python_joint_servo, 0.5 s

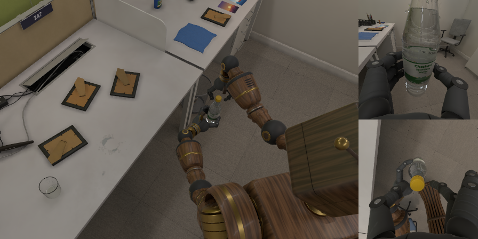R joints 60 -18 45 -10 -106 120, 709 -46 1000, 0 -1 -100, -29 -96 1, 49, tips 0 -35 144, 23 97 134, 0 33 146, -23 97 134. L joints 28 -8 47 84 -51 -12, 710 -41 862, 53 -83 -14, -84 -54 0, 53, tips 0 36 144, 23 -34 147, 0 -34 147, -23 -34 147. Torso joints 798. Camera -78 470 2086, 53 -22 -82, -25 -96 9
right.servo_j([1.053, -0.315, 0.781, -0.168, -1.854, 2.096])
right.gripper.move(0.049)
right.move_thumb(0.000, -0.035, 0.144)
right.move_index(0.023, 0.097, 0.134)
right.move_middle(0.000, 0.033, 0.146)
right.move_ring(-0.023, 0.097, 0.134)
left.servo_j([0.487, -0.137, 0.825, 1.468, -0.896, -0.213])
left.gripper.move(0.053)
left.move_thumb(0.000, 0.036, 0.144)
left.move_index(0.023, -0.034, 0.147)
left.move_middle(0.000, -0.034, 0.147)
left.move_ring(-0.023, -0.034, 0.147)
torso.move(0.798)

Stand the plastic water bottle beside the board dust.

right.servo_j([1.066, -0.317, 0.799, -0.167, -1.884, 2.096])
right.gripper.move(0.050)
right.move_index(0.023, 0.103, 0.129)
right.move_ring(-0.023, 0.103, 0.129)
left.servo_j([0.491, -0.135, 0.821, 1.467, -0.905, -0.212])
left.gripper.move(0.038)
left.move_thumb(0.000, 0.007, 0.136)
left.move_index(0.023, -0.017, 0.143)
left.move_middle(0.000, -0.017, 0.143)
left.move_ring(-0.023, -0.017, 0.143)
